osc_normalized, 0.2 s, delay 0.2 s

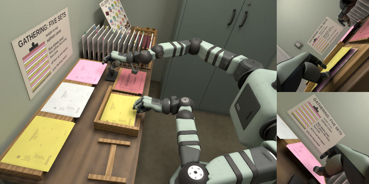R 739 -230 83, 64 2 -77, 77 2 64, 16, tips 13 19 105, 13 59 106, 5 37 63, -8 34 55. L 541 10 45, 62 0 -78, -78 -1 -62, 4, tips 12 -27 104, 13 -51 105, 5 -37 62, -8 -34 56. Base. Camera 513 591 610, 4 -78 -63, -98 -15 11

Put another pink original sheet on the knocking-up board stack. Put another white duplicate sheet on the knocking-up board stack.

[0.000, 0.000, 0.000, 0.000, 0.000, 0.000, 0.60, 0.000, 0.000, 0.000, 0.000, 0.000, 0.000, 0.000, 0.000, 0.000, 0.000, 0.000, 0.000, 0.013, -0.001, 0.114, -0.006, -0.118, -0.036, 0.65, -0.001, 0.037, 0.002, -0.001, -0.032, 0.003, 0.000, 0.000, 0.000, 0.000, 0.000, 0.000, 0.000, 0.000, 0.000]
